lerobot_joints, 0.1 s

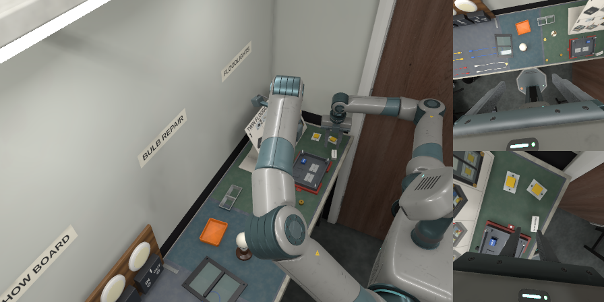R joints 74 89 -78 102 86 -86 89, 447 -639 86, 1 -5 -100, -97 -25 0, 42. L joints 139 12 -92 80 -43 105 -106, 459 -8 548, 0 0 -100, 0 -100 0, 128. Torso joints 659. Base. Camera 208 673 1329, 38 -60 -71, -87 -49 -6
{"right_j1.pos": 73.8, "right_j2.pos": 89.3, "right_j3.pos": -77.9, "right_j4.pos": 102.2, "right_j5.pos": 86.0, "right_j6.pos": -86.0, "right_j7.pos": 88.6, "right_grip.pos": 33, "left_j1.pos": 139.5, "left_j2.pos": 12.0, "left_j3.pos": -91.9, "left_j4.pos": 80.2, "left_j5.pos": -42.7, "left_j6.pos": 105.1, "left_j7.pos": -106.0, "left_grip.pos": 100, "t1.pos": 658.8, "forward.pos": 0.0, "left.pos": 0.0, "turn_left.pos": 0.0}

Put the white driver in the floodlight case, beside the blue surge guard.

{"right_j1.pos": 70.6, "right_j2.pos": 91.0, "right_j3.pos": -80.1, "right_j4.pos": 98.8, "right_j5.pos": 88.5, "right_j6.pos": -80.5, "right_j7.pos": 80.7, "right_grip.pos": 33, "left_j1.pos": 139.4, "left_j2.pos": 12.0, "left_j3.pos": -91.9, "left_j4.pos": 80.2, "left_j5.pos": -42.8, "left_j6.pos": 105.1, "left_j7.pos": -106.1, "left_grip.pos": 100, "t1.pos": 658.8, "forward.pos": 0.0, "left.pos": 0.0, "turn_left.pos": 0.0}
